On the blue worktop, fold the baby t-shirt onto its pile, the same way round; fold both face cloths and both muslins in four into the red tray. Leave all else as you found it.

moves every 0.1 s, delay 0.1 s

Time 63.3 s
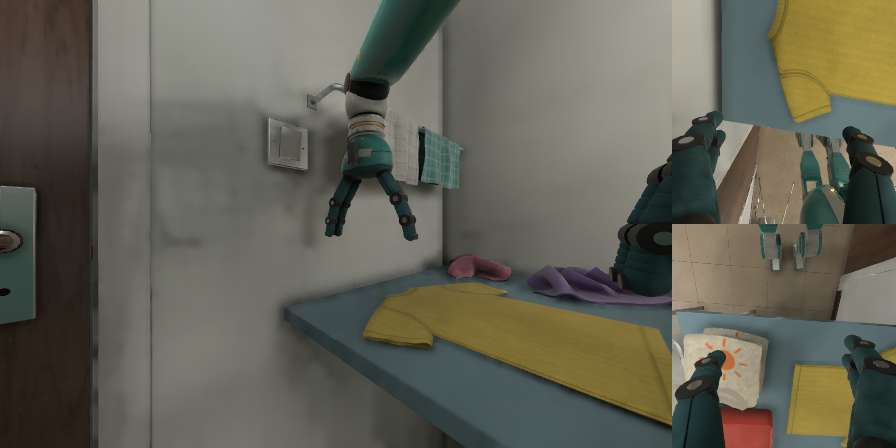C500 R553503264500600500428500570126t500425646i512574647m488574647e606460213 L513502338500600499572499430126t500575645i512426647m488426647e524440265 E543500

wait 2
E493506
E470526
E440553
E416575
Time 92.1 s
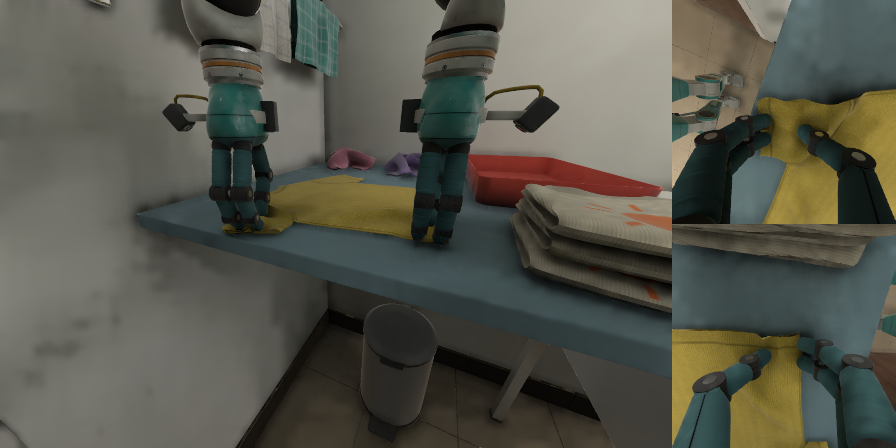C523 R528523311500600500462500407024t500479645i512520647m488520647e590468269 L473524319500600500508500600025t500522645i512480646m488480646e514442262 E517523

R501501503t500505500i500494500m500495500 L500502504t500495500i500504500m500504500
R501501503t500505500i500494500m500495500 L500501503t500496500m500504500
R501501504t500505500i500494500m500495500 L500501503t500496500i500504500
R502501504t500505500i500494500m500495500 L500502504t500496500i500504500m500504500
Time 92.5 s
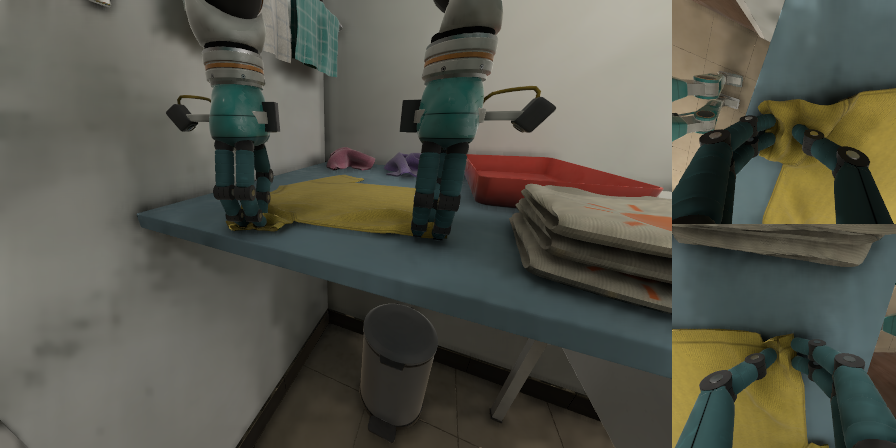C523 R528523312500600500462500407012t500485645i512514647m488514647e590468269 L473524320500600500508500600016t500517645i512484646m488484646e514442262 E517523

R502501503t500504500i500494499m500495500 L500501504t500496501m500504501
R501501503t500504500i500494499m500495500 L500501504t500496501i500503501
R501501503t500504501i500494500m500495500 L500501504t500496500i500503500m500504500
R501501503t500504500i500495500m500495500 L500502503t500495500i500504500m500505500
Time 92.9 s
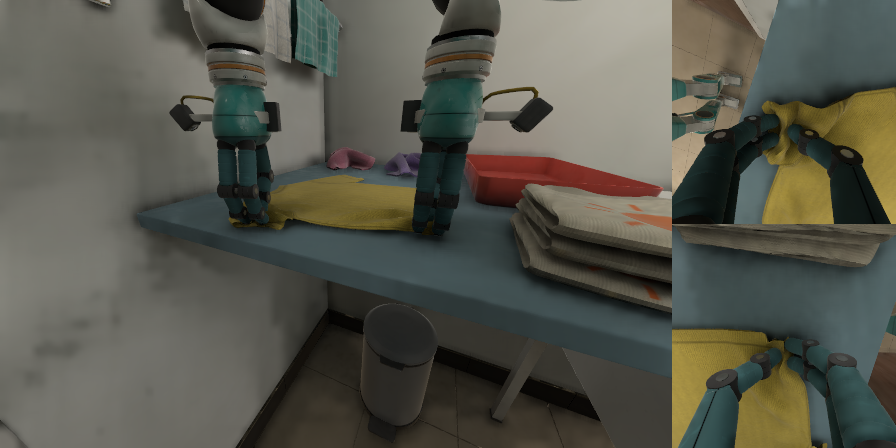C523 R529523313500600500462500407003t500489645i512508647m488510647e590468269 L473524321500600500508500600008t500512646i512487646m488488647e513442263 E517523

Rt500504500i500495500m500494500 Lt500495500i500505500m500505500
Rt500505500i500493499m500493499 Lt500495500m500505500
Rt500501500m500493499 Lt500495500i500504500m500505500
Rt500507497i500493497m500493497 Lt500499500i500505500m500506500
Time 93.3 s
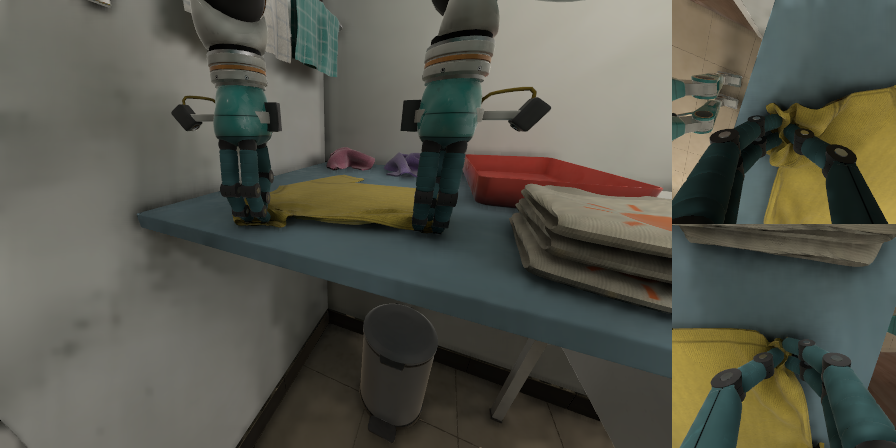C523 R529523314500600500462500407000t500491647i512505648m488506648e590468270 L473524322500600500508500600000t500508647i512491647m488492647e513442264 E517523

Rt500519490i500483492m500484492 Li500506499m500506499
Rt500529482i500476486m500476486 Li500506499m500502499
Rt500531480i500474484m500474485 Lt500499499i500507499
hold
Ri500474485 Lt500497499i500502499m500503499
Lt500485493i500510495m500512495
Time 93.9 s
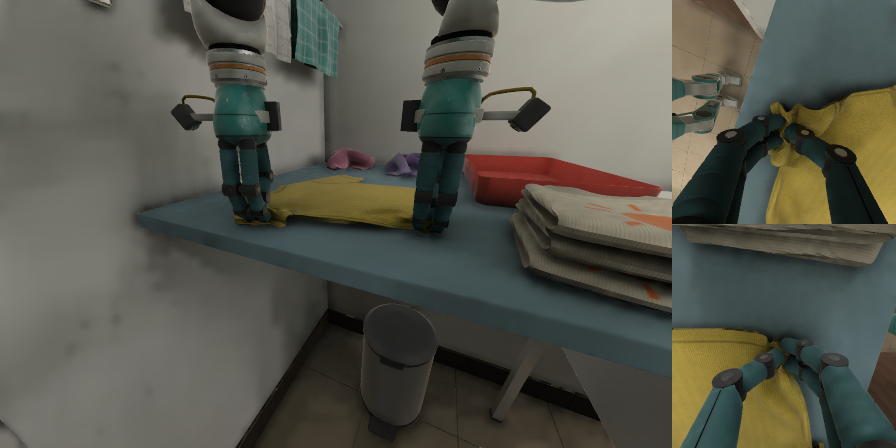C523 R529523314500600500462500407000t500493645i512504648m488505647e590468270 L473524322500600500508500600000t500509646i512495648m488493647e513442264 E517523

Lt500474485i500518489m500520490
Lt500469479i500524486m500524486
Lt500470481
Li500523487
Lm500523487
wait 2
R501499501 L501498501500501500500
R501497501 L502494503500502500500
R501493502 L503488506500504500500
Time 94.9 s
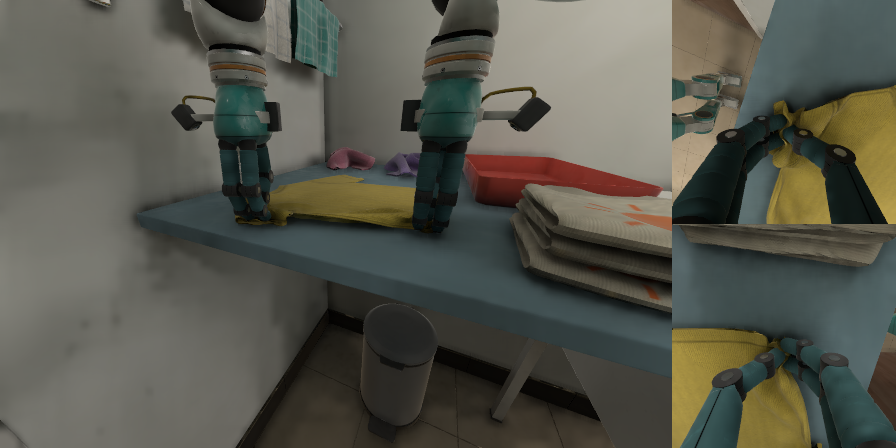C523 R529523314500600500462500407000t500493645i512504648m488505647e590467270 L473524322500600500509500600000t500507645i512495646m488494646e513442264 E517523

R501490502 L504483508500505500500
R502490502499500500500 L504482510499506501500
R502492503498500501500 L505483512498507501500e495490505
R502493504497500502500 L507485514497508501500e492490510
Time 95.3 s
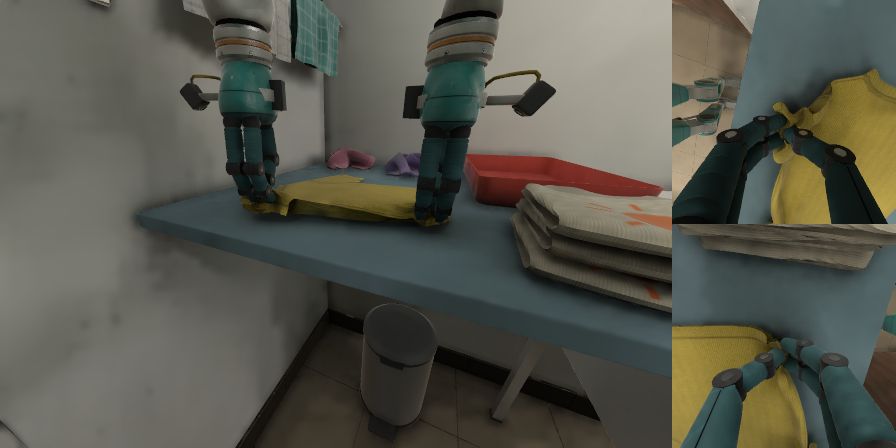C523 R530519314500600499462499407000t500493645i512504648m488505647e590466270 L475518325499600500516500599000t500506645i512495646m488494646e512439264 E517523

R502493505496500502500 L508486516496509501500
R503495505495500502500 L508489517496510501500
R503496506495500502500 L508492519496510501500
R503497506495500502500 L508497519495510501500
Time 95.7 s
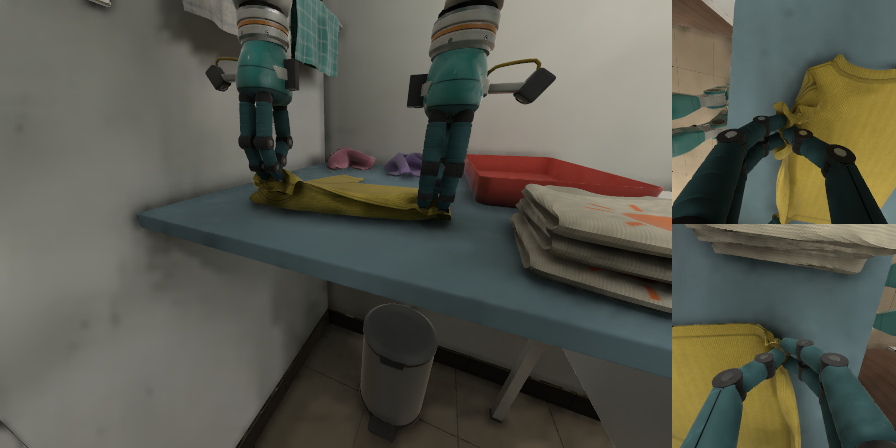C523 R531516316496600493463492408000t500493645i512504648m488505647e588465270 L479511333497600494531506595000t500506645i512495646m488494646e508436270 E517523

R503499506495500502500 L509500520495511501500
R504500507494500502500 L510502521494511501500
R504500508494501502500 L510502521494511501500e489514523
R504501508494501502500 L509503520494510501500e490520522
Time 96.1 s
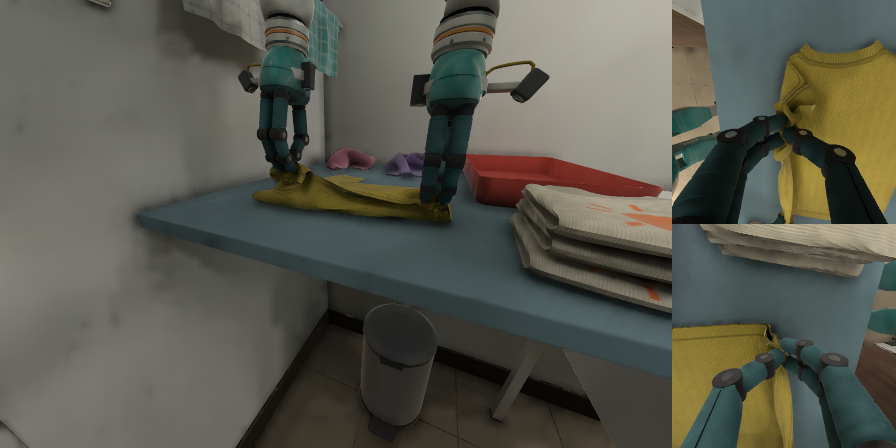C523 R532515319493599486463484408000t500493645i512504648m488505647e586465271 L483511340494599487544514589000t500506645i512495646m488494646e505439277 E517523

R504502507494500503500 L508505518494508501500e489521522
R504503507494500503500 L508509517494507501500e486519523
R503504506494500502500 L508512517494506501500
R503504505495500502500 L506512515495505501500
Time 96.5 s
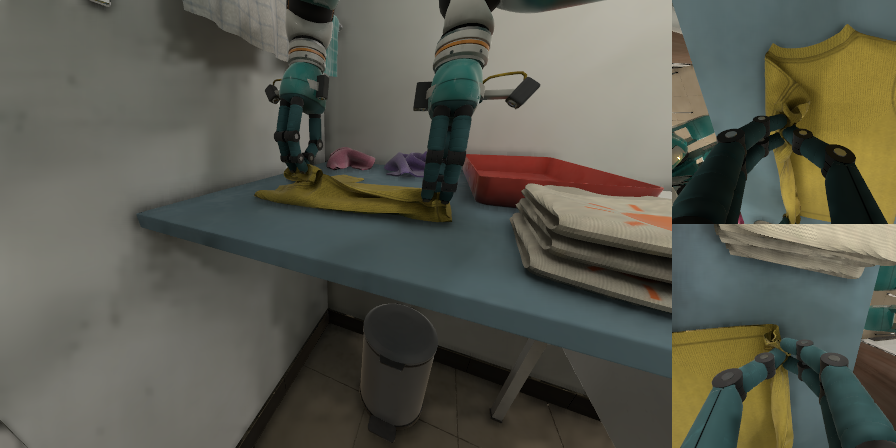C523 R534516322488596475463473411000t500493645i512504647m488505647e581466274 L487514349490597478556524579000t500506645i512495646m488494646e498449289 E517523

R502504504496500502500 L504511510496504501500
R502503502 L502507506498502500500
L501502502
R500500500
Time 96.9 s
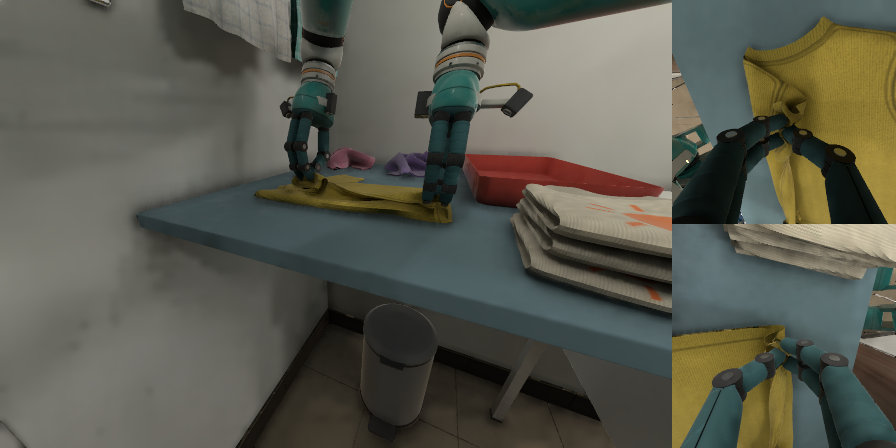C523 R535517323486595471464468412000t500493645i512504647m488505647e579467274 L488517353487596473559529575000t500506645i512495646m488494646e494452294 E517523

hold
hold
R500501500499500500500 L500501499499500500500
R499501499 L499500497
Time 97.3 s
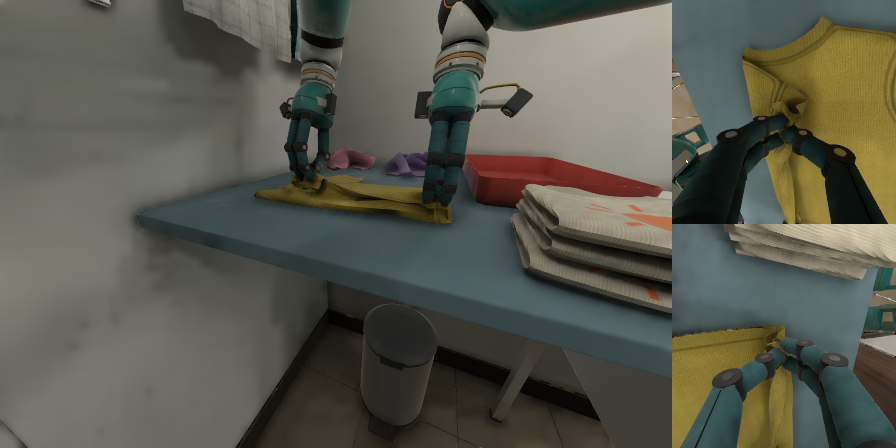C523 R535517323486595471464468412000t500493645i512504647m488505647e579467274 L488517353488596473559529575000t500506645i512495646m488494646e494452294 E517523

R499501499498500501500 L498500495498500501500
R500502498497500501500 L498500493498500502500
R500502498497500501500 L498501493498500501500
R499502498497500502500 L498501493497500501500
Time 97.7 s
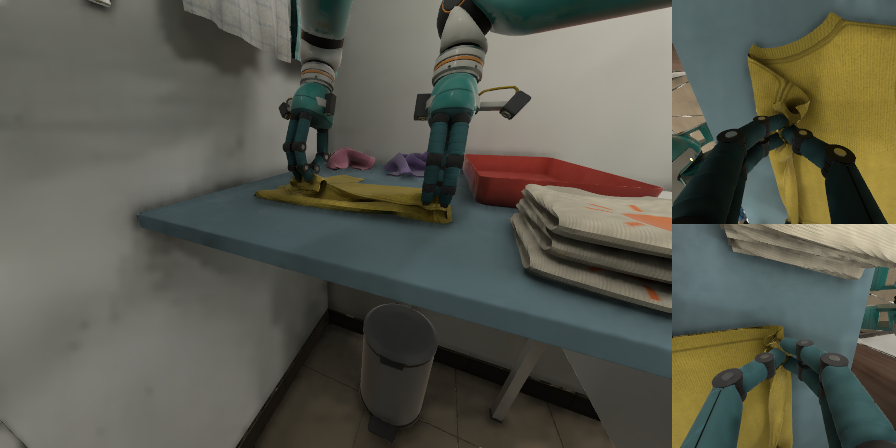C523 R534518323485594468465465413000t500493645i512504647m488505647e578468275 L488517350486595471559531575000t500506645i512495646m488494646e495453293 E517523

L498501494
R499501499498500501500 L498501496498500501500
R500500499499500500500
hold
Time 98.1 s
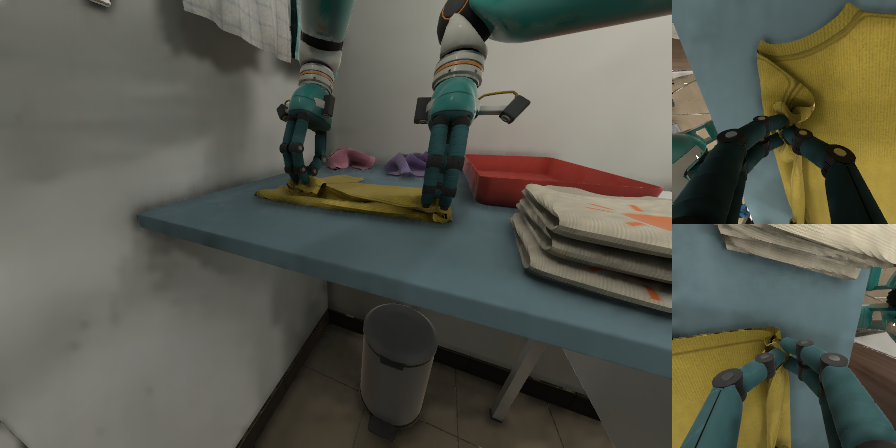C523 R534518322483592465466461415000t500493645i512504647m488505647e577468275 L487517348485593468558535573000t500506645i512495646m488494646e495453293 E517523

L500500500
hold
Rt500529481i500475485m500476486 Lt500472482
Rt500519488i500485491m500485491 Lt500482488i500513492m500513492
Rt500498497i500505497m500505497 Lt500503497i500494498m500495498
Rt500482500i500520499m500519499 Lt500518500i500481500m500482500
Rt500479501i500522500m500521500 Lt500522501i500478501m500480501
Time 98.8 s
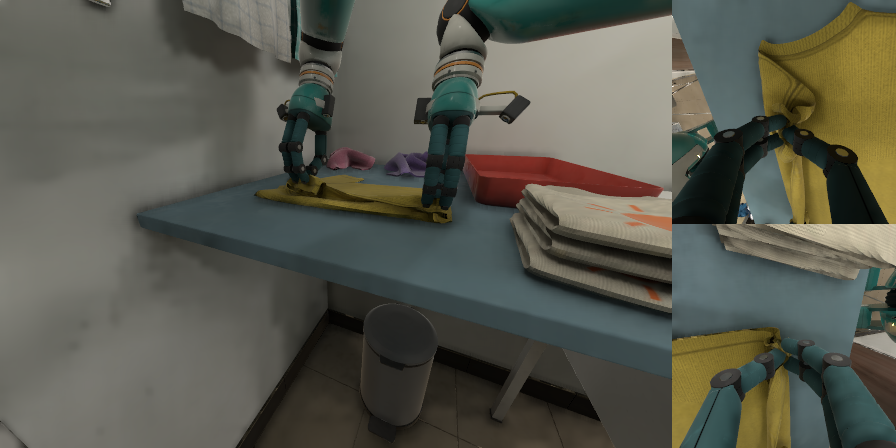C523 R534518322484592465465461415000t500493644i512506646m488507646e577468275 L487517348485593468558535573000t500507643i512493645m488492645e495453293 E517523

Rt500480502i500520501m500519501 Lt500520502m500482501
Rt500491501i500509501m500509501 Lt500508501i500492501m500492501
Rt500498500i500502500m500502500 Li500498500
Rt500501500
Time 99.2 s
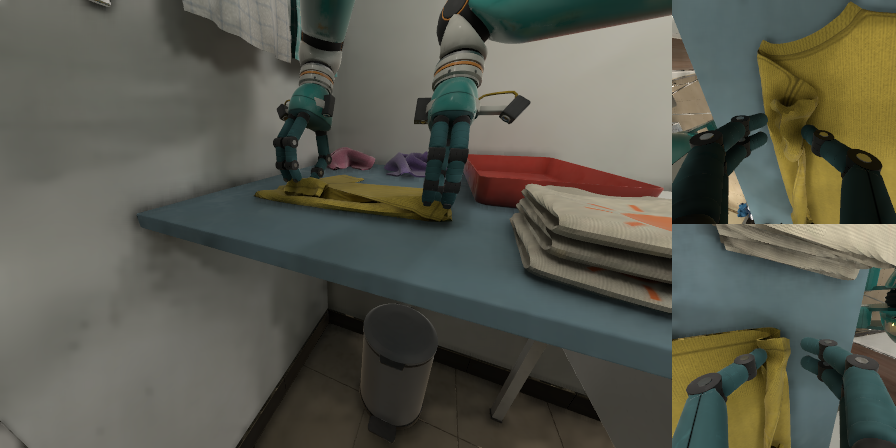C523 R534518322484592465465461415037t500472645i512526647m488526647e577468275 L487517348485593468558535573037t500527645i512474647m488474647e495453293 E517523

Lt500499500m500501500
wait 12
L500497499502500499500t500492500i500508500m500509500
L499494497504500498500t500497499i500502499m500503499
R500500500 L498492495506500497500t500488496i500510497m500510497e512486485
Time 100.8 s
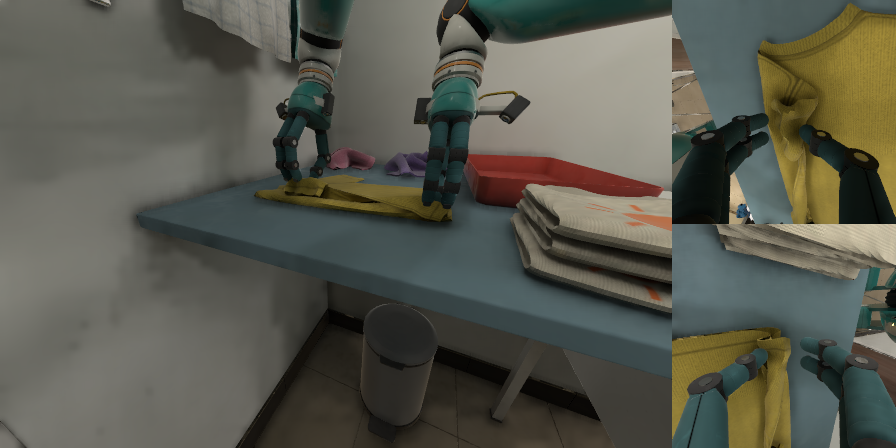C523 R534518322484592465465461415036t500473645i512526647m488526646e577468275 L487516347486595470559532574027t500522645i512478646m488479647e497451291 E517523

L497491494508500497500t500495500i500505500m500505500
L497493494509501497500t500498501i500503501m500503501
L498496494509501496500t500500502i500501501m500502501
L498499494508501496500t500498501i500503501m500503501
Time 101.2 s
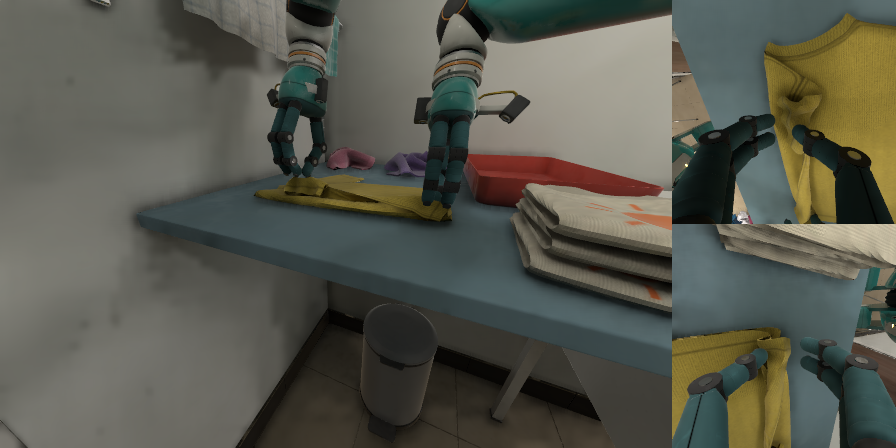C523 R534518322484592465465461415036t500473645i512526647m488526646e577468275 L485514345491598481560520577019t500518645i512482646m488483646e502447285 E517523

L498500494508501496500t500492497i500506498m500507498
L498502494508501496500t500481491i500515494m500515494
L498503494508501496500t500498499i500502499m500502499
L498504495508501495500t500494498i500505499m500506498
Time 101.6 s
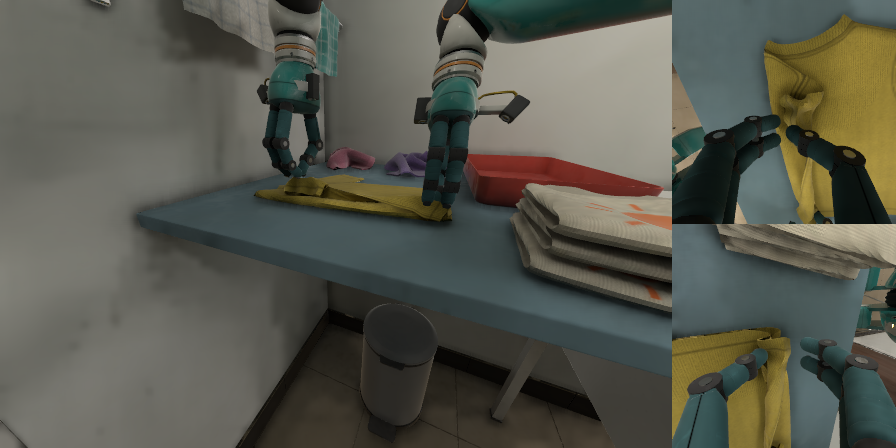C523 R534518322484592465465461415036t500473645i512526647m488526646e577468275 L485514343497600494562507578000t500507641i512491643m488492644e507445277 E517523

L499504496508501495500t500510506i500494504m500493504e506495488
L500505497506501497500t500507504e504495491
L500506498505501498500e503498494
L500508500e502503498
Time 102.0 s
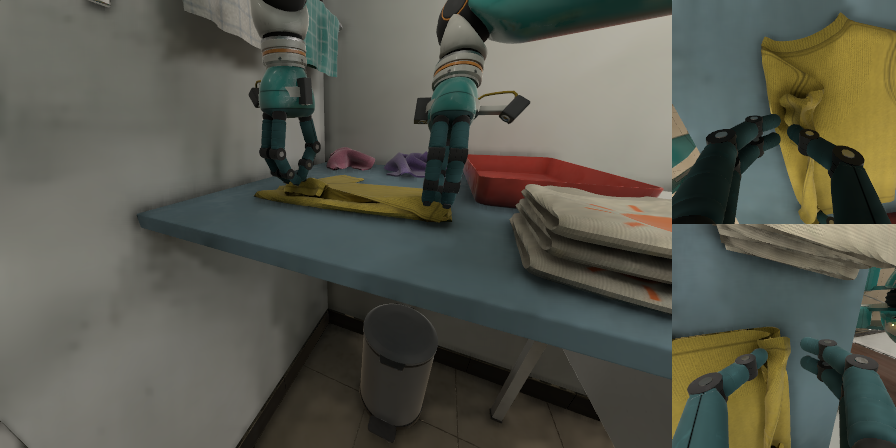C523 R534518322484592465465461415036t500473645i512526647m488526646e577468275 L484516342503600504563495577009t500513645i512487646m488488646e509443272 E517523

L500510500
L500512500m500499500
L500514500
L500512500
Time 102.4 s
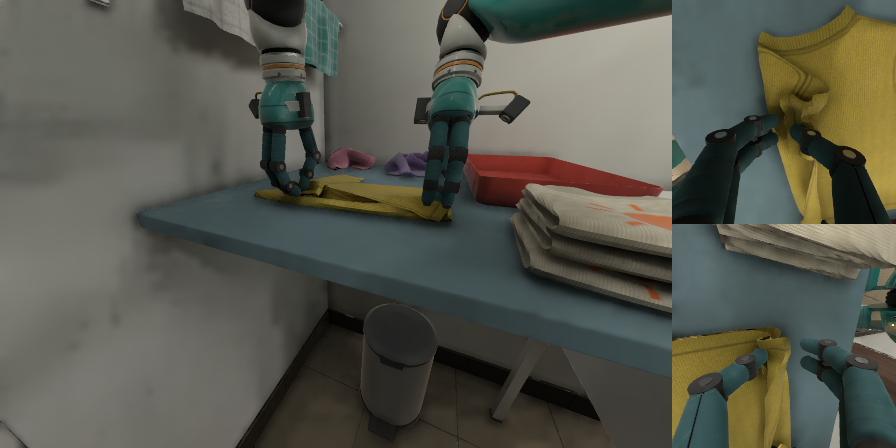C523 R534518322484592465465461415036t500473645i512526647m488526646e577468275 L484521342504600506564493577012t500515646i512486647m488486647e510445272 E517523

L500509500
L500504500
L500502500
hold
hold
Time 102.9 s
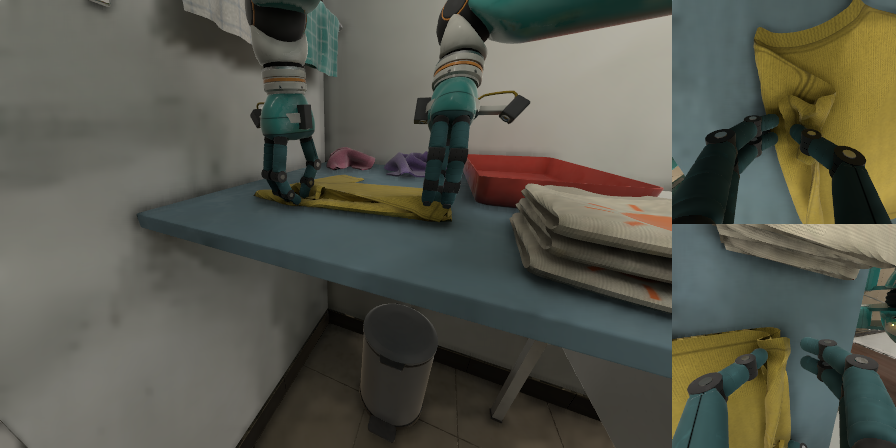C523 R534518322484592465465461415036t500473645i512526647m488526646e577468275 L484524342504600506564493577012t500515646i512486647m488486647e510447272 E517523

Li500499500
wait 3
Lm500500499
Lt500504500i500495500m500496499
L501501501t500514499i500485499m500486499
L501501502499500501500t500525499i500474499m500476500
L502501503498500501500t500530498i500469498m500478500
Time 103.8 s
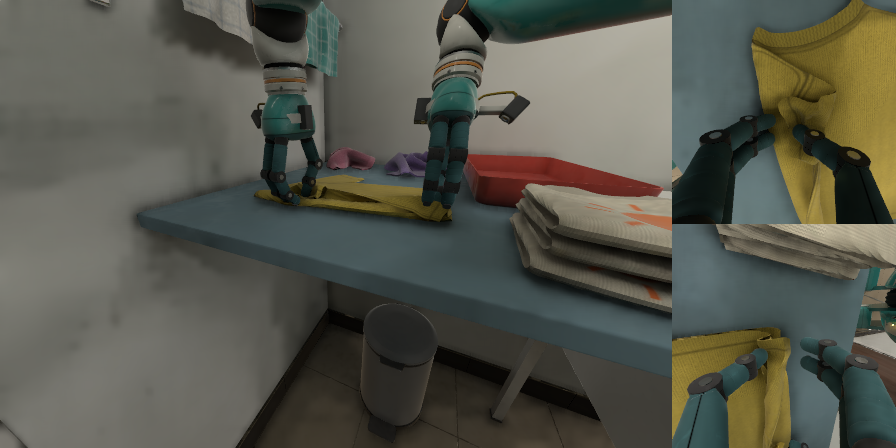C523 R534518322484592465465461415036t500473645i512526647m488526646e577468275 L485524342504600505564494577033t500526645i512476646m488476646e510447272 E517523

L502500503t500526497i500473498m500486500
L502500503t500518497i500493500
L502500503499500501500t500508499i500504501
L502500503t500494502i500508502
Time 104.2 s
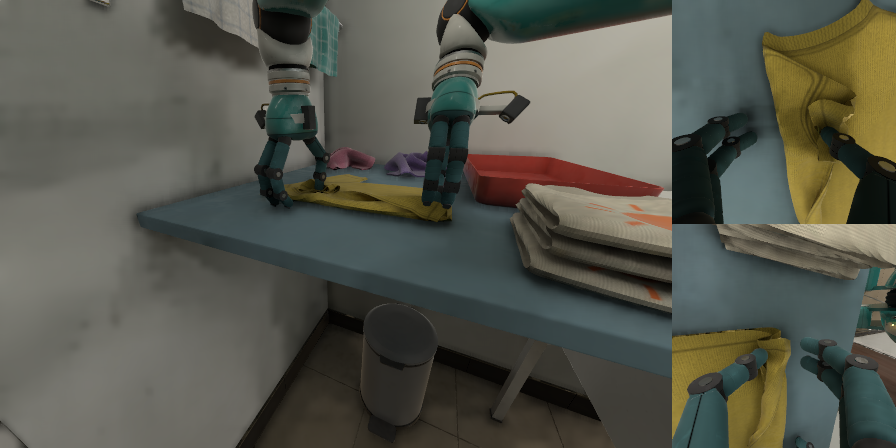C523 R534518322484592465465461415036t500473645i512526647m488526646e577468275 L486524343503600503564496577076t500551642i512456645m488462646e509448274 E517523

L502500502t500489503i500506501
L502500502t500489503
L502500503t500492501
L502500503t500494501
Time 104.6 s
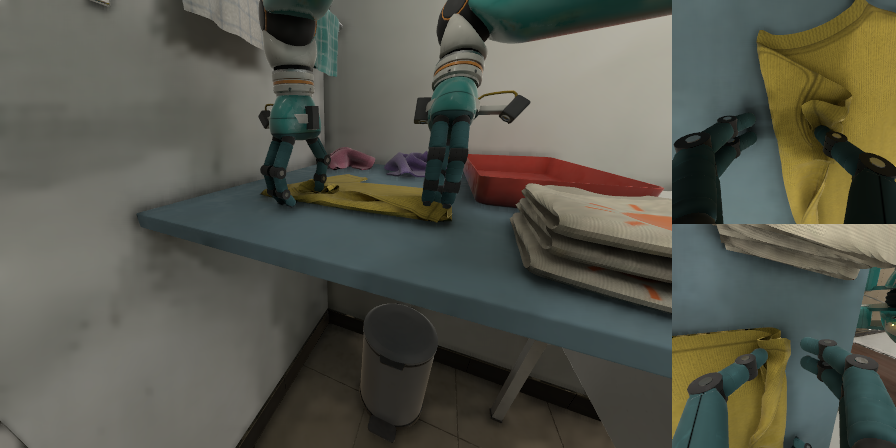C523 R534518322484592465465461415036t500473645i512526647m488526646e577468275 L486524344502600503564496577063t500542645i512461646m488462646e509448274 E517523

L502500502499499500500
L502500502
L502501503500500501500
L502501503
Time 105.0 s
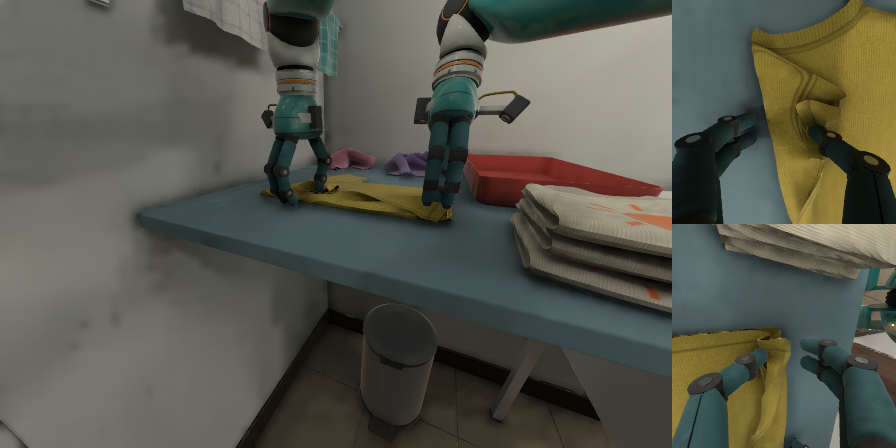C523 R534518322484592465465461415036t500473645i512526647m488526646e577468275 L487524345502600502563497577058t500537646i512461646m488462646e509448275 E517523

L502500502
L501500502499500500500t500501499
L501501502t500502499
Lt500503499
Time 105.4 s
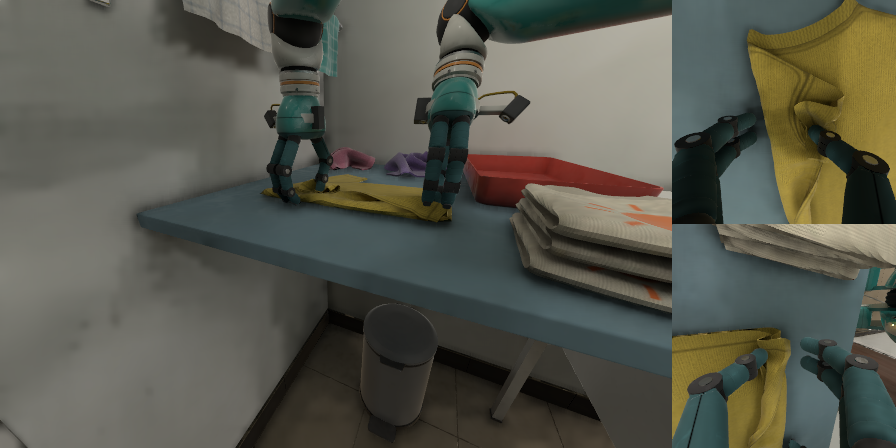C523 R534518322484592465465461415036t500473645i512526647m488526646e577468275 L488524346501600502563498577057t500536645i512461646m488462646e509449276 E517523

Lt500503500
Lt500503500
Lt500503501
hold
hold
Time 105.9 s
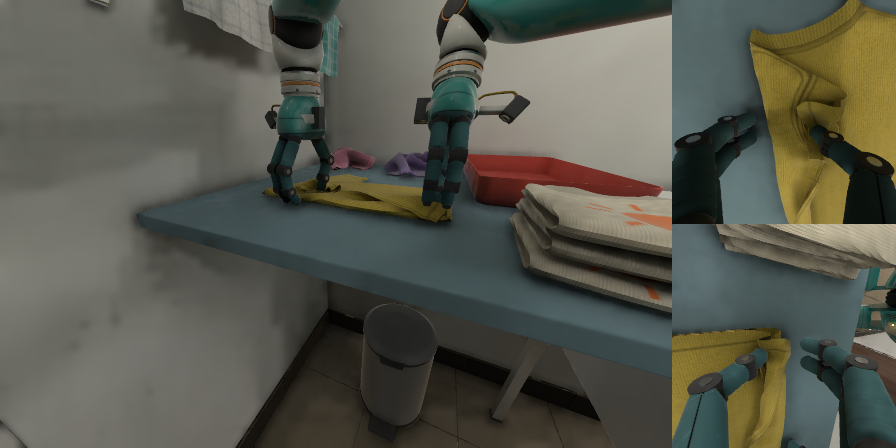C523 R534518322484592465465461415036t500473645i512526647m488526646e577468275 L488524346501600502563498577060t500539645i512461646m488462646e508449276 E517523

hold
hold
L501499502497500503500t500497500i500504500m500504500
L503497503493500506500t500488500i500512500m500512500
L504497504490500508500t500488500i500512500
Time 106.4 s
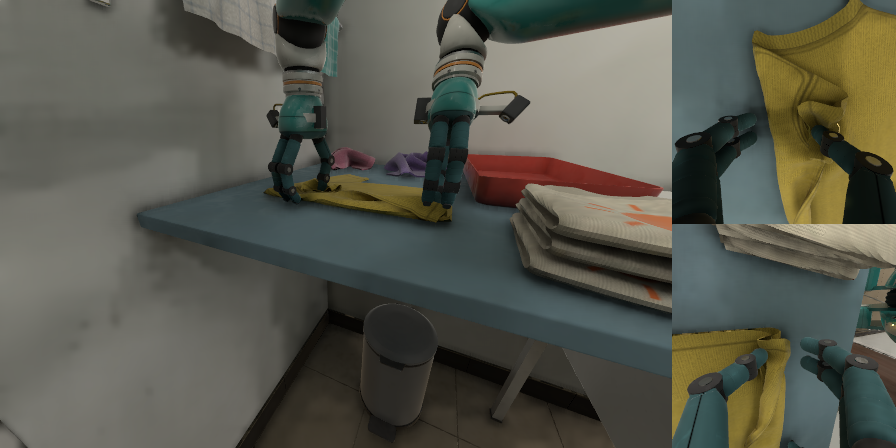C523 R534518322484592465465461415036t500473645i512526647m488526646e577468275 L488523347499600499563502577058t500538646i512463646m488463646e508449277 E517523

L503497505489500508500t500488500i500512500m500511500
L502498504491500507500t500496499i500503500m500502500
L502499504493500505500t500487496i500510498m500510498e489503514
L503500503496499503500t500498500i500501500m500501500
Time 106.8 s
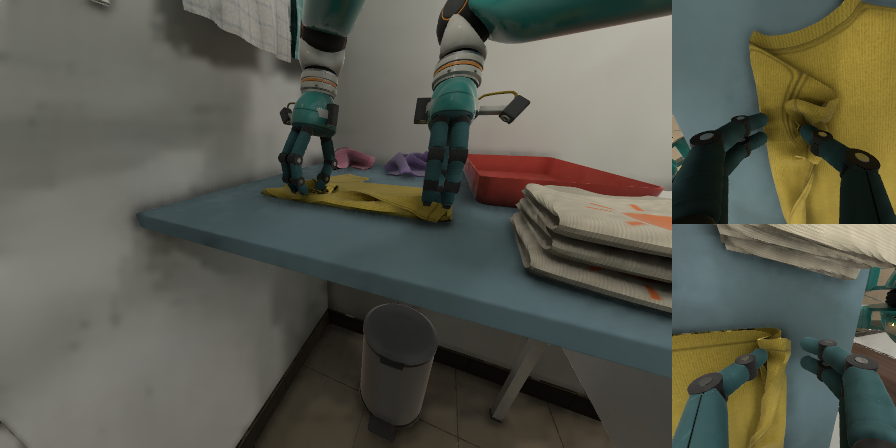C523 R534518322484592465465461415036t500473645i512526647m488526646e577468275 L489522348487598485562520576036t500527645i512474646m488474646e504452283 E517523

L502500503498499502500t500488497i500509498m500508498
L502501502498500502500t500502502i500500501m500500501
L502500503497500502500t500494498i500505499m500505499
L502501503499500501500t500505502i500498501m500499501
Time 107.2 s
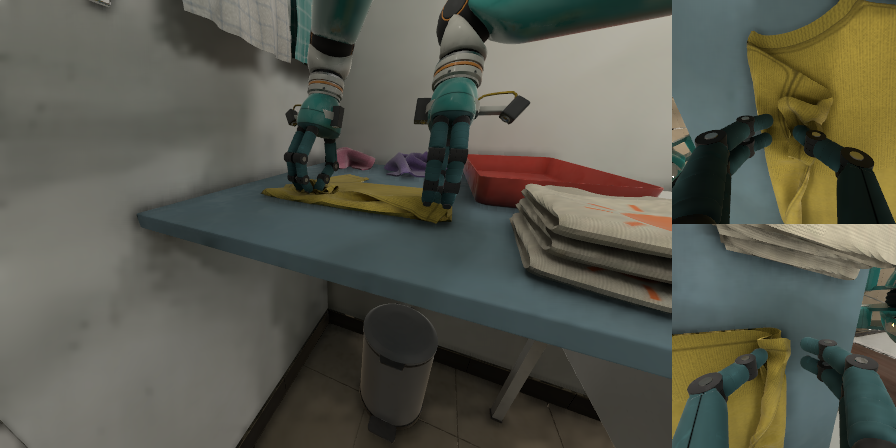C523 R534518322484592465465461415036t500473645i512526647m488526646e577468275 L490522349483597480561526575023t500519644i512480646m488479645e500454288 E517523

L502501502502500498500m500499501
L501502500507500494500
L499503498511501491500t500504501
L499503497514501489500
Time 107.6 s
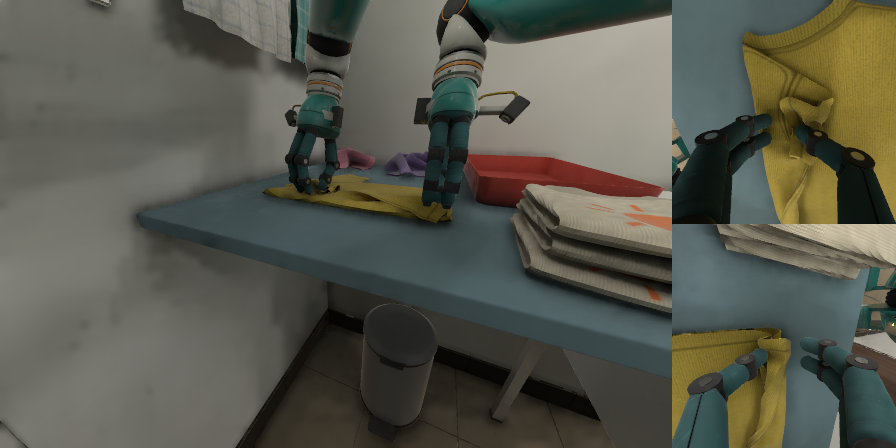C523 R534518322484592465465461415036t500473645i512526647m488526646e577468275 L491523350489598486562517576026t500521645i512479646m488479646e502453286 E517523

L499503498514500489500t500503501e513487480
L499503498513500490500t500503501
L499503499511500492500
L499502500506500495500
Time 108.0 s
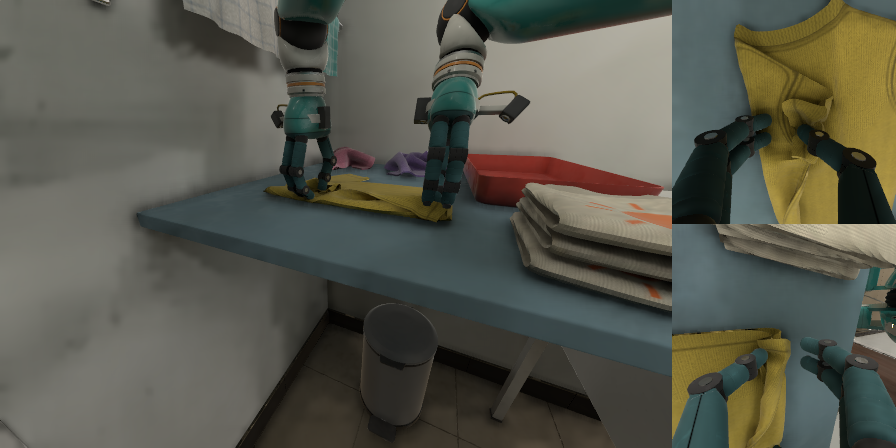C523 R534518322484592465465461415036t500473645i512526647m488526646e577468275 L491523350505600507563492577028t500524646i512479646m488479646e508448277 E517523

hold
Lt500499500i500499501m500499501
hold
Lt500503500i500493501m500493501
L501503501498500501500t500512500i500483501m500483501
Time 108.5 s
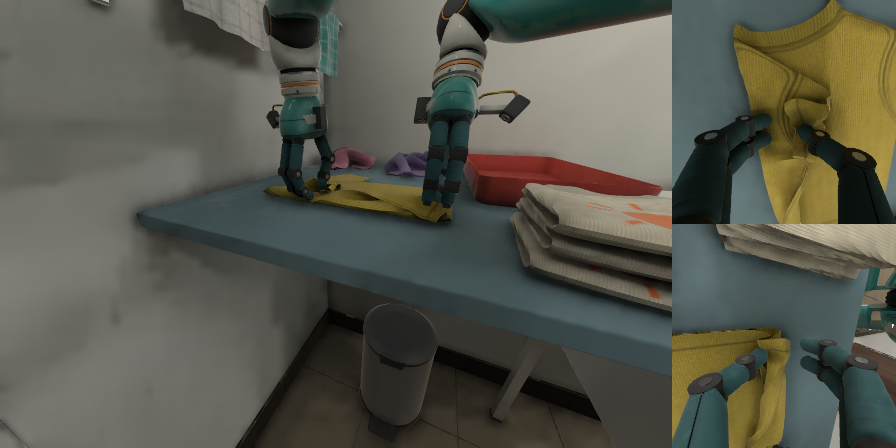C523 R534518322484592465465461415036t500473645i512526647m488526646e577468275 L490523350508599510563487577028t500524646i512479646m488479646e508447276 E517523

L502504503497500502500t500520500i500471500m500471500
L502504503497500502500t500520499i500468498m500467498
L501504502498500502500i500470497m500470497
L501505501t500506500i500478497m500478497
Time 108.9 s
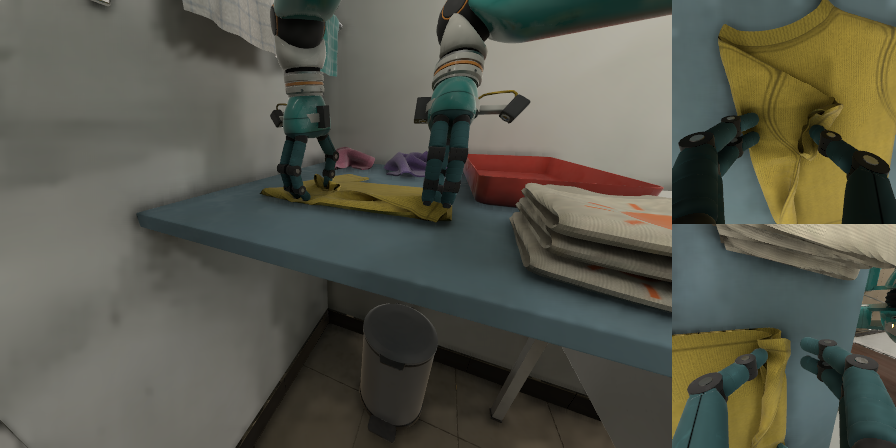C523 R534518322484592465465461415036t500473645i512526647m488526646e577468275 L491523351506600507563491577063t500540646i512460646m488460646e508447277 E517523

L501504501499500500500t500502500m500486498
L502504502499500500500t500498500i500497500m500496500
L502503503499500500500t500491500i500512503m500512503
L502503503499500500500t500482498i500523503m500523503
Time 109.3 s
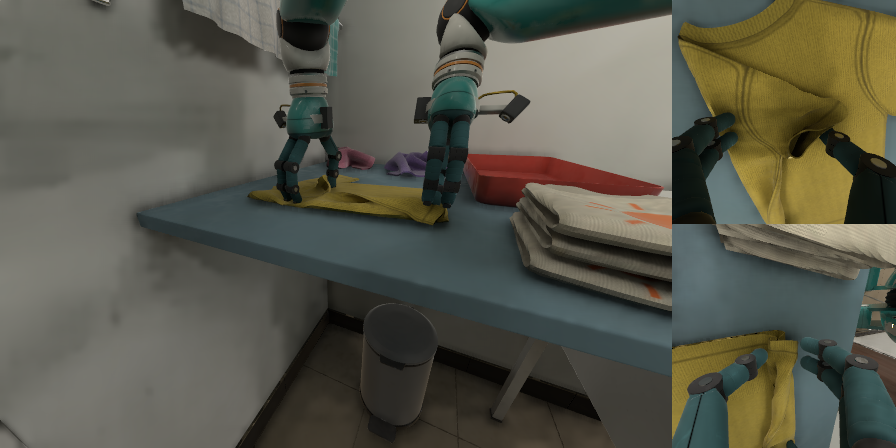C523 R534518322484592465465461415036t500473645i512526647m488526646e577468275 L492524351504600506564493577089t500546645i512440644m488440644e507448278 E517523

L502503503t500472495i500532501m500532501
L503503503500500500500t500472492i500530498m500530498
L503504503t500476492i500527496m500527496
L503503504500500500500t500486497i500518497m500518497
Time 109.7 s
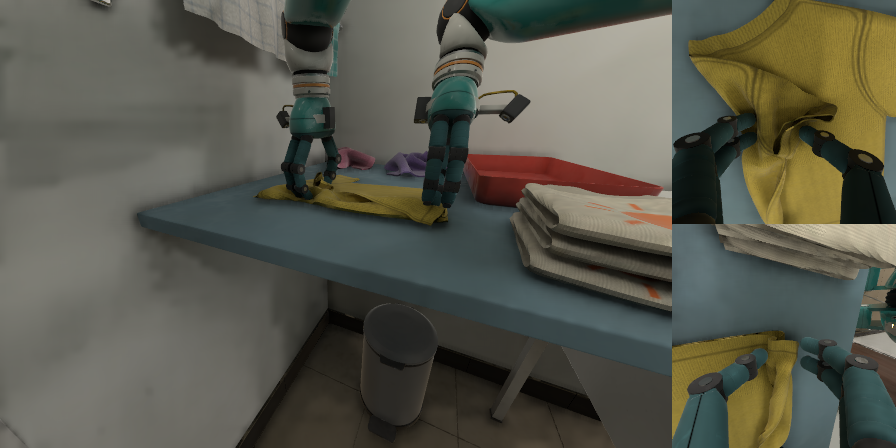C523 R534518322484592465465461415036t500473645i512526647m488526646e577468275 L493524352503600504564494577029t500516640i512470645m488471645e507449279 E517523

L502501503t500497502i500509500m500509500
L502500503t500504505i500502502m500502502
L502500503499500500500t500505505i500499502m500499502
Lt500504503
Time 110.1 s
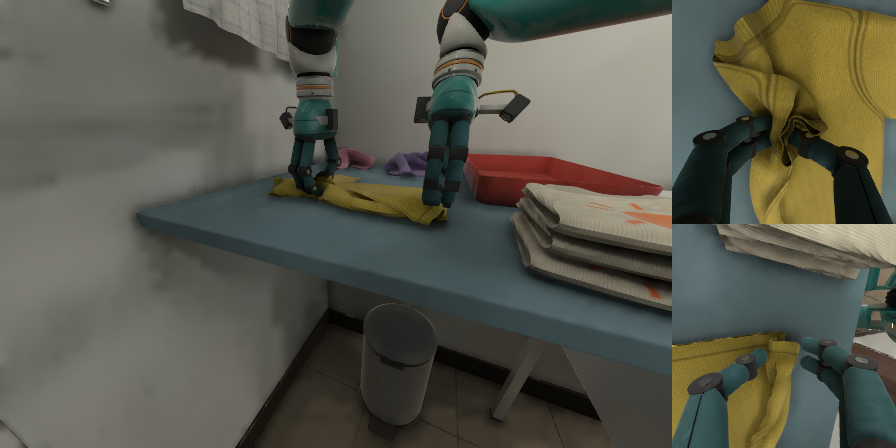C523 R534518322484592465465461415036t500473645i512526647m488526646e577468275 L494524353503600505564494577011t500510640i512481644m488482644e506449280 E517523

L501501501t500503502i500499501m500499501
L501501501
Lt500502501i500499501m500499501
Lt500502501i500499501m500499501
Lt500502501
hold
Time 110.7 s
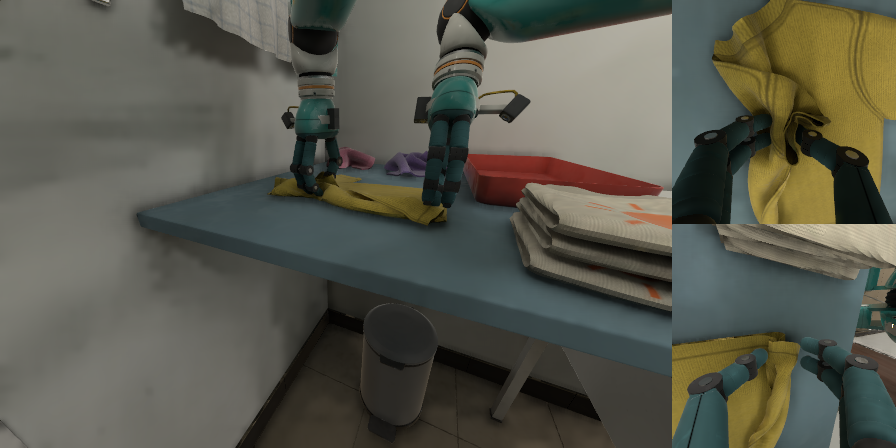C523 R534518322484592465465461415036t500473645i512526647m488526646e577468275 L494524354503600504564495577019t500516644i512479646m488480646e506450280 E517523

hold
Lt500501501
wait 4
L500501500
L500500500500500501500t500501500
L500498500499500501500t500503500i500500501
L500495500t500504500i500501500
L500494500499500501500t500504500i500501500
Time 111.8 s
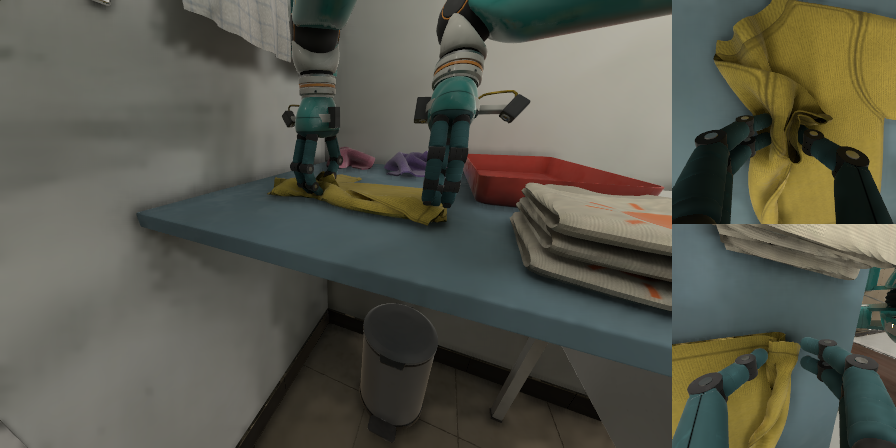C523 R534518322484592465465461415036t500473645i512526647m488526646e577468275 L494523354502600503564497577022t500518645i512479646m488480646e506450280 E517523

L500494500499500501500i500501500
L500494500498500501500
L500494501
L500496500499500501500e498495501
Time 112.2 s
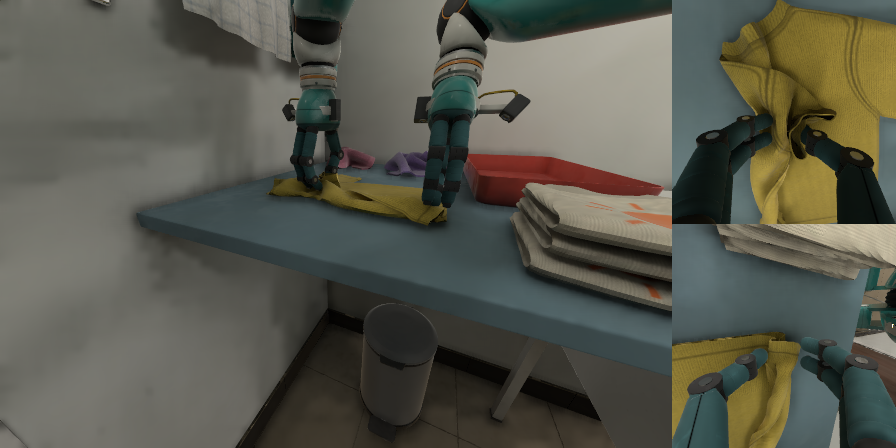C523 R534518322484592465465461415036t500473645i512526647m488526646e577468275 L494520354501600501564499577024t500521645i512480646m488480646e505449281 E517523

L500497500
L500498500
hold
hold
hold
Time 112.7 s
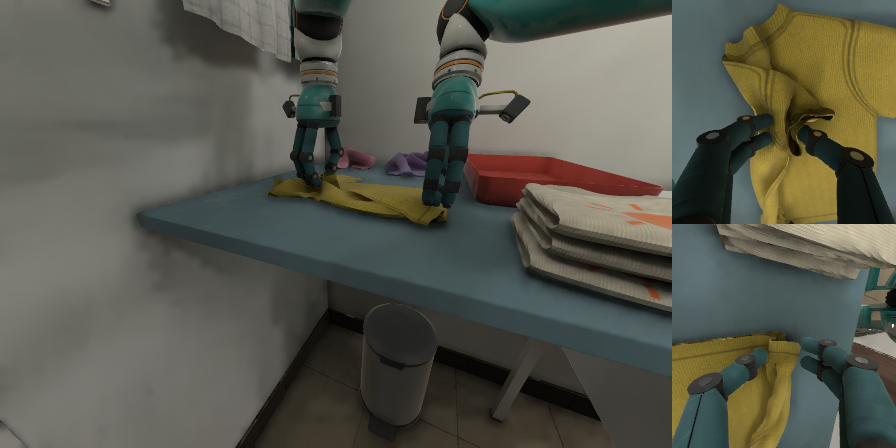C523 R534518322484592465465461415036t500473645i512526647m488526646e577468275 L494519354500600500564500577024t500521645i512480647m488480646e505447281 E517523

hold
L501500501t500495500i500505500m500504500
L502500502
L502500503i500505500m500504500
L502500503t500495500i500505500m500504500
L502500502t500496500i500505500m500504500
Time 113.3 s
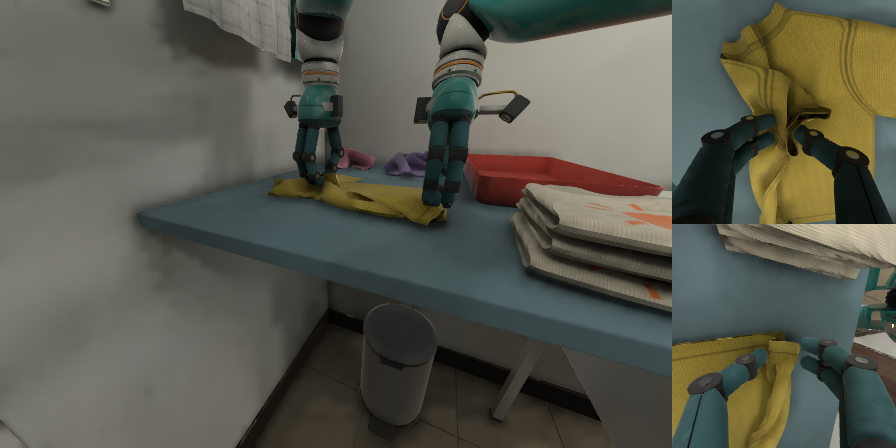C523 R534518322484592465465461415036t500473645i512526647m488526646e577468275 L495519355500600500564500577016t500517645i512484647m488483646e504448282 E517523

L502500502t500496500i500505500m500504500
L502500503t500495500i500505500m500505500
L502500503i500505500m500505500
L501500502t500495500i500505500m500505500
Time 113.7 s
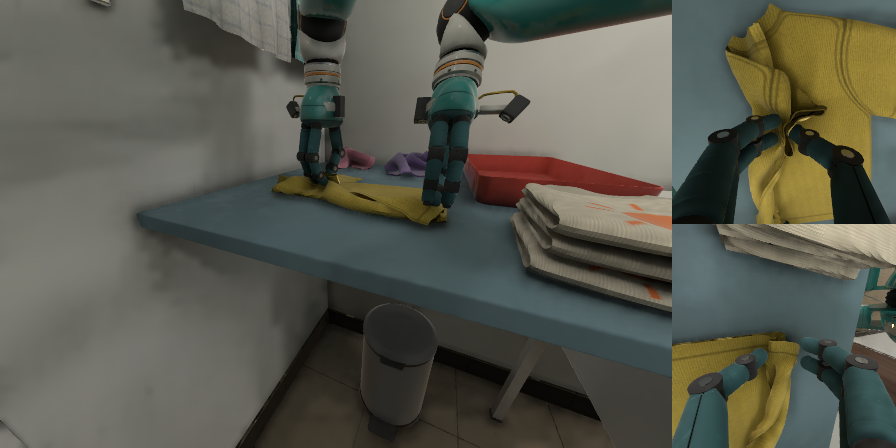C523 R534518322484592465465461415036t500473645i512526647m488526646e577468275 L496519356500600500564500577006t500511645i512490647m488488647e503448283 E517523

Lt500495500i500506500m500505500
Lt500495500i500506500m500505500
Lt500494500i500507500m500506500
Lt500498499i500507499m500507499
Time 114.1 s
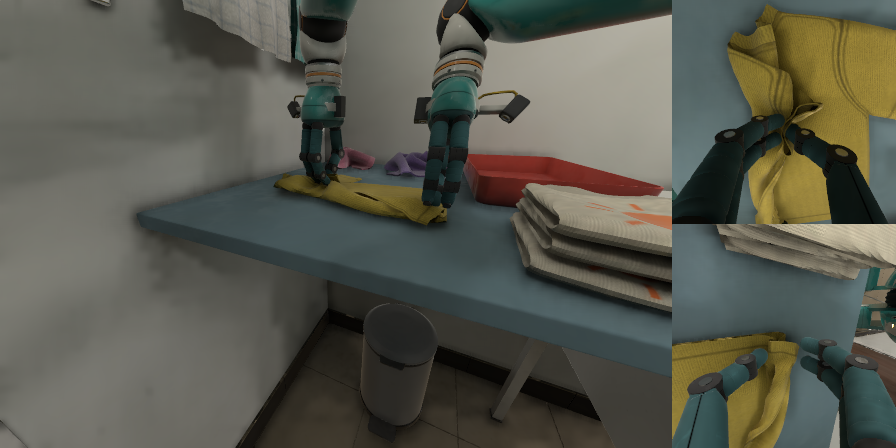C523 R534518322484592465465461415036t500473645i512526647m488526646e577468275 L496519356500600500564500577000t500509647i512493648m488491647e503448283 E517523

Lm500508499
Lt500494497m500504498
Lt500482492i500513493m500511494
Lt500472485i500521488m500519489
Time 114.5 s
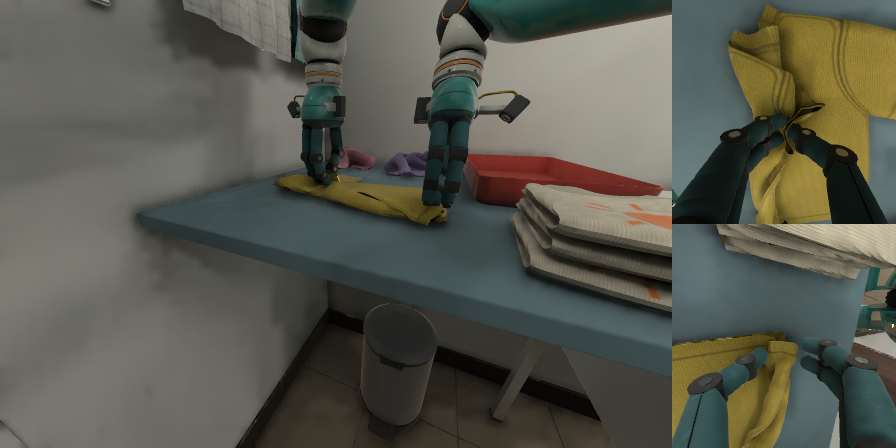C523 R534518322484592465465461415036t500473645i512526647m488526646e577468275 L496519356500600500564500577000t500511647i512495649m488494648e503448283 E517523

Lt500466478i500527483m500525485
Li500527484m500524486
Lt500468479m500523487
hold
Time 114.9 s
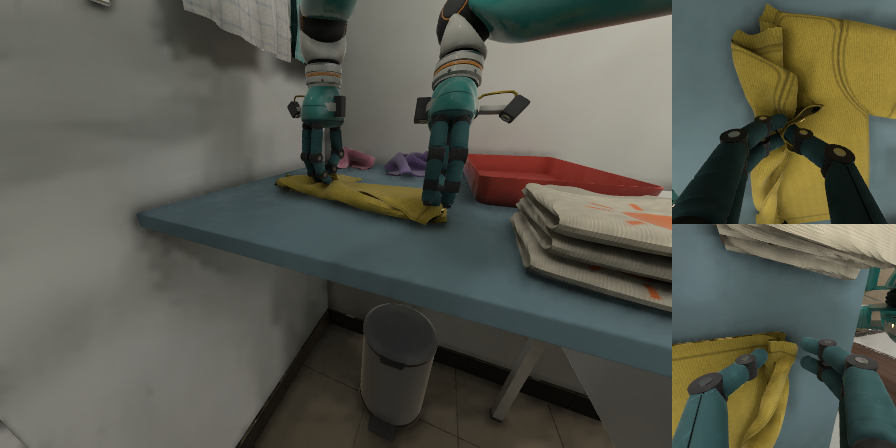C523 R534518322484592465465461415036t500473645i512526647m488526646e577468275 L496519356500600500564500577000t500507646i512495648m488495646e503448283 E517523

hold
R500498500501500500500 L500496500500499500500
R499496500503500499500 L499490499
R499494499505500498500 L498485497500498500500
R499493498506500497500 L496483494500498500500
R499492498506500497500 L495483492500497500500
